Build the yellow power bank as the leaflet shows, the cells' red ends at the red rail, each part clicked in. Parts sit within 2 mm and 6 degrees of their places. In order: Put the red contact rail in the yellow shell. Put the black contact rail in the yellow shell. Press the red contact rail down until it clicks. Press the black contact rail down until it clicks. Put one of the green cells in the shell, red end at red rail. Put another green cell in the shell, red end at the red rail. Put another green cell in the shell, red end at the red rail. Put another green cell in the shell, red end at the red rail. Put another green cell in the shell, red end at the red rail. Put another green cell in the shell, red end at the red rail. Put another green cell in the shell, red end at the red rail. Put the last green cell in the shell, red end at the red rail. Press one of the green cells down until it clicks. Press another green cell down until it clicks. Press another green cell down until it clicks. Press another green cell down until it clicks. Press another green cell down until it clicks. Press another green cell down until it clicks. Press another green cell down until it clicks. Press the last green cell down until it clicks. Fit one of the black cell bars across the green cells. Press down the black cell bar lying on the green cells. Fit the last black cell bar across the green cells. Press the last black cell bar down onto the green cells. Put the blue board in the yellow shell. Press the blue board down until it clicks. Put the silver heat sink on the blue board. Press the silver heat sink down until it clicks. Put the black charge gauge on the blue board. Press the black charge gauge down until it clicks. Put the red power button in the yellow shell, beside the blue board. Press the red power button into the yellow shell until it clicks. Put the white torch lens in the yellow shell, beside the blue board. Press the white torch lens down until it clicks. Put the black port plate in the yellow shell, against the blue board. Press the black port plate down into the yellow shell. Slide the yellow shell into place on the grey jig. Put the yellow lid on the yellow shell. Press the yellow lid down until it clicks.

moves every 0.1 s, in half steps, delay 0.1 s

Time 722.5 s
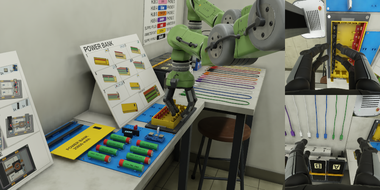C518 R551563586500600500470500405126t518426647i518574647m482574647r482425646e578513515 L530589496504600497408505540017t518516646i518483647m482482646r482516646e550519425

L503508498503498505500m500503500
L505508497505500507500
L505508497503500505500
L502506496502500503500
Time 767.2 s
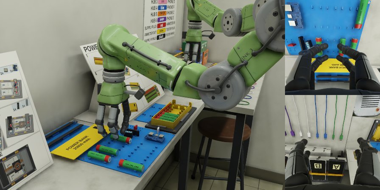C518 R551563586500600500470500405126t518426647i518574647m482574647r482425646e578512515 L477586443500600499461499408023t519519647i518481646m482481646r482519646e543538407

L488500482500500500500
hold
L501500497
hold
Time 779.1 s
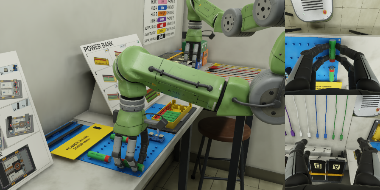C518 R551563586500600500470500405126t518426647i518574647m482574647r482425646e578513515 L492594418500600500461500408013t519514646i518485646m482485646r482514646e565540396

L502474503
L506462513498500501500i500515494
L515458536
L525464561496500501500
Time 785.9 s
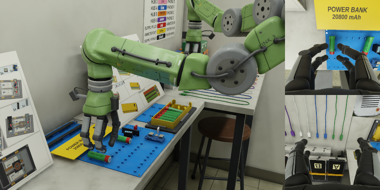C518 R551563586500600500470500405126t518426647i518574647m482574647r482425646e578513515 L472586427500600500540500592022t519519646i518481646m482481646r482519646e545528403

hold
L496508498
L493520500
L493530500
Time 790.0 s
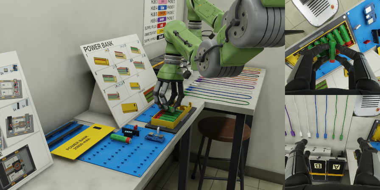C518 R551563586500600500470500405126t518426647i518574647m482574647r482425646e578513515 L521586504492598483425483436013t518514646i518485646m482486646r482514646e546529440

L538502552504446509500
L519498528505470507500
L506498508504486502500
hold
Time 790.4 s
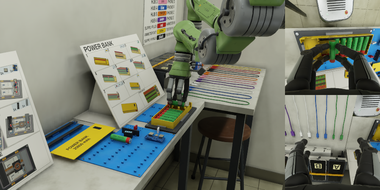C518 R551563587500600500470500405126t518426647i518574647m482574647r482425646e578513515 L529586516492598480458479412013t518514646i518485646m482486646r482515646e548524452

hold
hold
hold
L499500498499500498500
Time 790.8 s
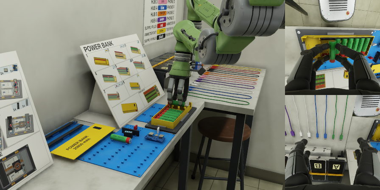C518 R551563586500600500470500405126t518426647i518574647m482574647r482425646e578513515 L529586516492598481462480410013t518514646i518485646m482486646r482515646e548524452

L499504498498500497500
L501510497
L501512497
L501512497
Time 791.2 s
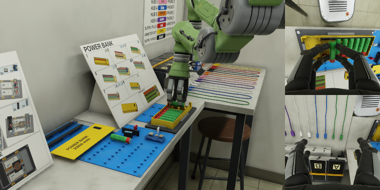C518 R551563587500600500470500405126t518426647i518574647m482574647r482425646e578513515 L529588516494598480461479410013t518514646i518485646m482486646r482515646e547524453

L501512497
hold
hold
hold
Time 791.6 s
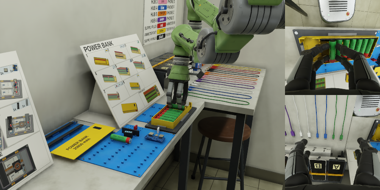C518 R551563586500600500470500405126t518426647i518574647m482574647r482425646e578513515 L529590516494598480461479410013t519514646i518485646m482486646r482515646e547524453

L501502497t500492496i500512495m500511496r500489496
Lt500497499i500504499m500504499r500496499
L501500497t500501500i500499500m500499500r500501500
Lt500501500m500498500
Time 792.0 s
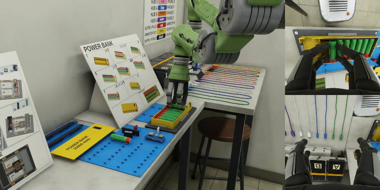C518 R551563586500600500470500405126t518426647i518574647m482574647r482425646e578513515 L529590516494598481461480410013t519515646i518485646m482486646r482515646e547524453

Lt500501500i500498500m500498500r500501500
Li500498500m500498500
Lm500497500
L501496497i500498500r500500499
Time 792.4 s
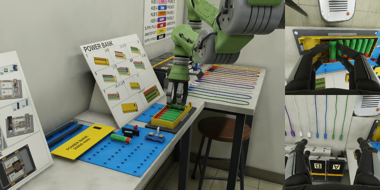C518 R551563586500600500470500405126t518426647i518574647m482574647r482425646e578513515 L529590516494598480461480410017t519517647i518484646m482485646r482517647e547524453

L499490496499502498500i500497500
L494480487499514496500i500499500
L486472476503530493500t500502500i500498501m500498501r500502501
L473472458505554489500
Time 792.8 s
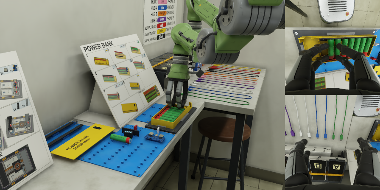C518 R551563587500600500470500405126t518426647i518574647m482574647r482425646e578513515 L528588515494598480457480412019t519517647i518482646m482483645r482517646e547524452

L462480441504578485500t500502500
L454488430505594482500r500501500
L451494425508602483500
L449498423507606485500m500499500
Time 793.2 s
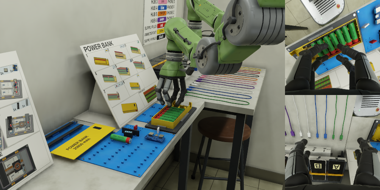C518 R551563586500600500470500405126t518426647i518574647m482574647r482425646e578513515 L521584505496599487417490445022t519519647i518481647m482481646r482519647e545529439

L449500423508606487500
L451500425509606492500
L449502426510606493500
L449504423511606495500
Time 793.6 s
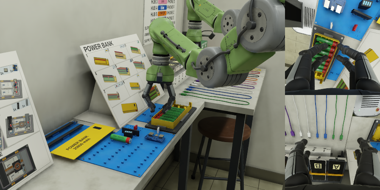C518 R551563586500600500470500405126t518426647i518574647m482574647r482425646e578513515 L510583489500600497402500519022t519519647i518481647m482481646r482519647e545532423

L449504423512606496500
L449504423513608501500
L449504423515608504500
L451506425516606506500
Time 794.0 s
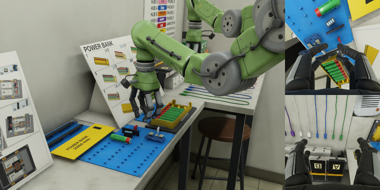C518 R551563586500600500470500405126t518426647i518574647m482574647r482425646e578513515 L499584473503600505444498583022t519519647i518481647m482480646r482519647e546532412

L450506428515602507500
L456506436513590508500
L465504446513576508500
L478502464509550506500
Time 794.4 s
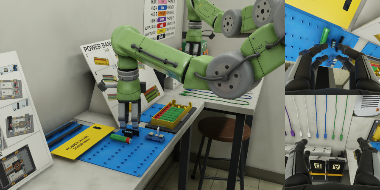C518 R551563586500600500470500405126t518426647i518574647m482574647r482425646e578513515 L488586459506599513514486598022t519519647i518481647m482480646r482519647e547531406

L488500479503528505500
L498500489499512503500
hold
L502500499500500500500
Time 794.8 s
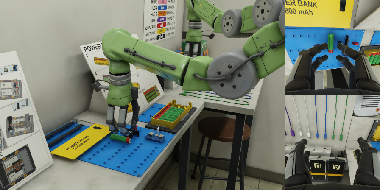C518 R551563586500600500470500405126t518426647i518574647m482574647r482425646e578513515 L485586454507598516539483590022t519519647i518481647m482480646r482519647e547530405

hold
hold
L501498497
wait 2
L497504499
L496510501
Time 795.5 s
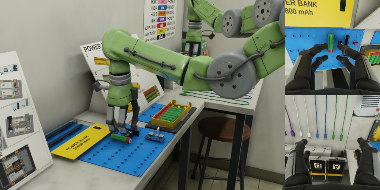C518 R551563586500600500470500405126t518426647i518574647m482574647r482425646e578513515 L485586454507598516539483590022t519519647i518481647m482480646r482519647e547530405

L492520503
L488530504
L489530502
L496524501
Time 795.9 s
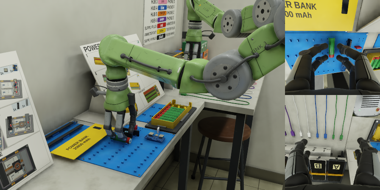C518 R551563586500600500470500405126t518426647i518574647m482574647r482425646e578513515 L483590455507598516539483590022t519519647i518481647m482480646r482519647e545531406

L501516497
L503508498
L501504497
hold
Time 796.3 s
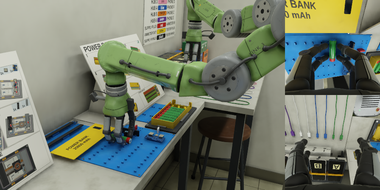C518 R551563586500600500470500405126t518426647i518574647m482574647r482425646e578513515 L482594455507598516539483590022t519519647i518481647m482481646r482519647e545532406

hold
L502500499t500497500i500503500m500502501r500497500
Lt500494500i500505500m500504501r500495500
Li500505500m500504500
Lt500494500i500500499m500499500r500495500
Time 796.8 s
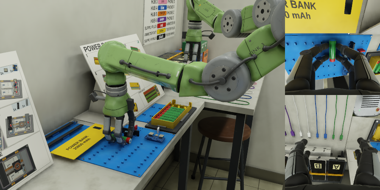C518 R551563586500600500470500405126t518426647i518574647m482574647r482425646e578513515 L482594455507599516539483590016t519515647i518483647m482482647r482516647e545532406

Lt500499500r500495500
Lt500496498i500506498m500506498r500496498
Lt500493496i500514496m500514495r500491496
Lt500489495i500520493m500520493r500486493
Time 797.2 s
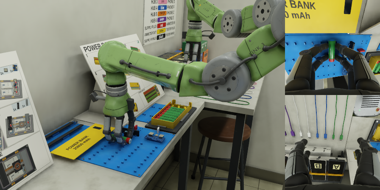C518 R551563586500600500470500405126t518426647i518574647m482574647r482425646e578513515 L482594455507599516539483590014t519513647i518483646m482482647r482513646e545532406

Lt500488495r500485493
Lm500515494
hold
hold
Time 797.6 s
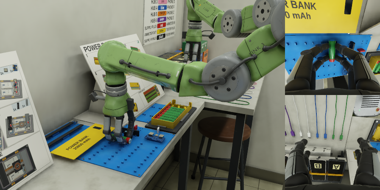C518 R551563586500600500470500405126t518426647i518574647m482574647r482425646e578513515 L482594455507599516539483590012t519513646i518485647m482485646r482513646e544532406

L502496499
L502488499
L504472502500496500500
L510456510499486498500
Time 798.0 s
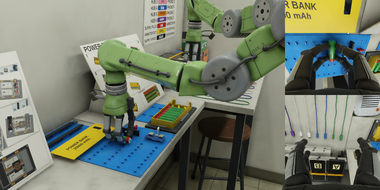C518 R551563586500600500470500405126t518426647i518574647m482574647r482425646e578513515 L482593455507599516539483590012t519512646i518484647m482486646r482512646e545532406

L523454526497464495500
L534460542494442492500
L544474560490418490500
L553486573489400488500
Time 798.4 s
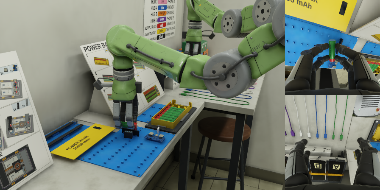C518 R551563586500600500470500405126t518426647i518574647m482574647r482425646e578513515 L487584462506599514507485599012t519513646i518484647m482486646r482513646e545531407

L560492580489392488500
L562496579489390488500
L560498580490390490500
L560500580492388491500
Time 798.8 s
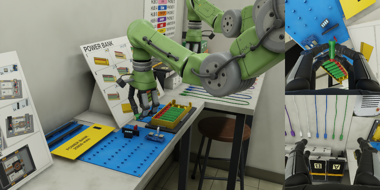C518 R551563586500600500470500405126t518426647i518574647m482574647r482425646e578513515 L498583477504599510442494581012t519513646i518484647m482486646r482513646e545533413

L560502580493386493500
L560502580493388493500i500519492m500514495
L560502580494388495500
L560502580495386496500
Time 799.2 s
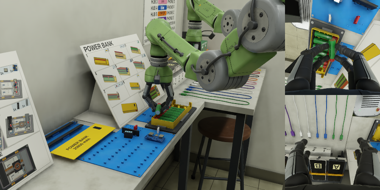C518 R551563586500600500470500405126t518426647i518574647m482574647r482425646e578513515 L511584494503600506401502512012t519513646i518484647m482486646r482513646e545533423

L561504577495388496500
L558504577496392498500
L553504570496400501500
L545502559497416499500
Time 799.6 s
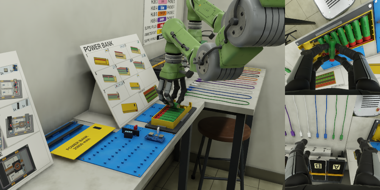C518 R551563586500600500470500405126t518426647i518574647m482574647r482425646e578513515 L525585514501600501430501429012t519513646i518484647m482485646r482513646e546531437

L529500538500442500500
L515500519500468500500
L506500505502486499500
hold
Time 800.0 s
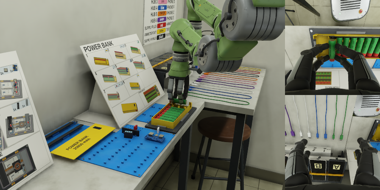C518 R551563587500600500470500405126t518426647i518574647m482574647r482425646e578513515 L531586521500600499460499408012t519513646i518484647m482485646r482513646e547528446

hold
hold
hold
L499500496501502502500
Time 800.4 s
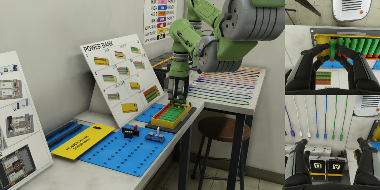C518 R551563586500600500470500405126t518426647i518574647m482574647r482425646e578513515 L531586521500600500461500408012t519513646i518484647m482485646r482513646e547528446

L501502494
L501506494
L501510497500502500500
L501510497
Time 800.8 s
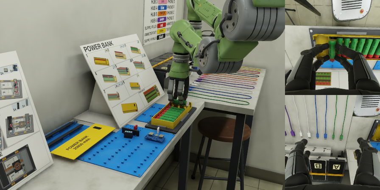C518 R551563586500600500470500405126t518426647i518574647m482574647r482425646e578513515 L531586521500600501460501408012t519513646i518484647m482485646r482513646e547529445

L501510497
hold
hold
Lt500492497i500515494m500510497r500489496
Lt500497499i500505498m500504499r500496499
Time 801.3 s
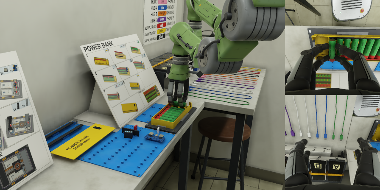C518 R551563586500600500470500405126t518426647i518574647m482574647r482425646e578513515 L530588521500600501459501409012t519513646i518484647m482486646r482513646e547529445

Lt500501500i500499500m500499500r500501500
Lt500501500
Lt500501499i500498500m500498500r500501499
hold
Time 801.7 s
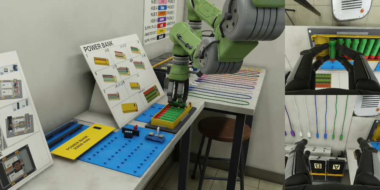C518 R551563586500600500470500405126t518426647i518574647m482574647r482425646e578513515 L530588521500600501459501409016t519515647i518483647m482485645r482515646e547529445

Lt500501500i500499500m500497501
L502498499500502500500
L502494499500506500500m500497501
L503488501500520500500m500496501
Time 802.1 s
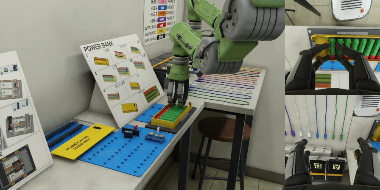C518 R551563586500600500470500405126t518426647i518574647m482574647r482425646e578513515 L530588521500600501459501409017t519515646i518482647m482485645r482515646e547529445

L503484501503538501500t500498500i500504500m500500501r500500501
L504486502503562501500t500495500i500506500m500503501r500497501
L505492504503580501500
L506498505504594499500t500495500i500506500m500505500r500495500
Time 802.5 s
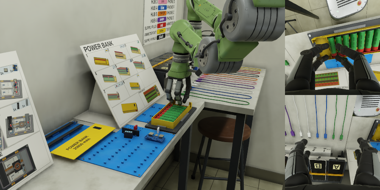C518 R551563587500600500470500405126t518426647i518574647m482574647r482425646e578513515 L531586522500600502441501419015t519514646i518484647m482482646r482516646e547528445

L505502507506598501500t500496500i500506500m500506500r500495500e499492498
L505502507507600503500t500496500i500506500r500495500e499492498
L505502507507596503500t500496500i500506499m500505500r500495500e499494498
L505502504507586503500t500496500m500506500r500495500e500498500
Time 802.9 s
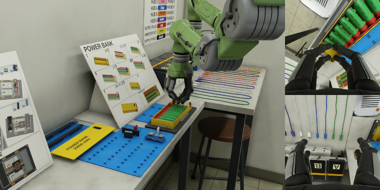C518 R551563587500600500470500405126t518426647i518574647m482574647r482425646e578513515 L532586524502600505401502484000t519508646i518492647m482489647r482509647e547527445

L505500504507570503500m500506500r500496500
L504500502504546502500t500497499i500506498m500505498r500496498
L502502499503524501500t500495498i500509497m500506497r500494497
L501508497503510501500
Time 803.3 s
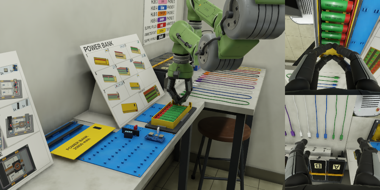C518 R551563586500600500470500405126t518426647i518574647m482574647r482425646e578513515 L532587525503600507406501535000t519506647i518493647m482493647r482506647e547527445

L501516497i500508497
L501528497r500494498
L501536497t500492496i500512494m500510495r500489495
L502540496t500484492i500524488m500521488r500478488
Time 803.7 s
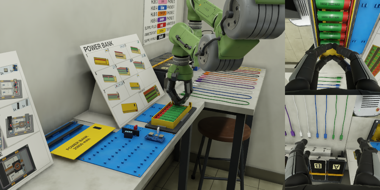C518 R551563586500600500470500405126t518426647i518574647m482574647r482425646e578513515 L532589525503600509408500539000t519505647i518493647m482493647r482506647e547527445

L502534496t500478487i500534480m500531480r500469480
L503512493
L500492490
L495486475
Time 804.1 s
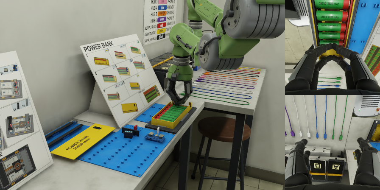C518 R551563586500600500470500405126t518426647i518574647m482574647r482425646e578513515 L532589525502600508408499539000t519504646i518495646m482494646r482504646e547527446

L487486460
L491502465
L497514485
L501528497
